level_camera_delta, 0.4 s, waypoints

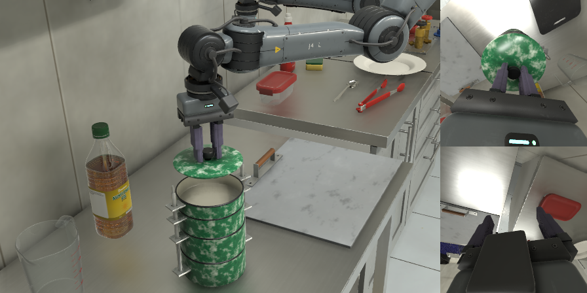R 62 551 1681, 0 100 0, 5 0 100, 94. L -45 516 975, 0 100 0, -94 0 -34, 27. Base. Camera 797, -2 46 89, 100 4 0

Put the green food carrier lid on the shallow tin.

R500500500 L500525499500500500473 B500500500
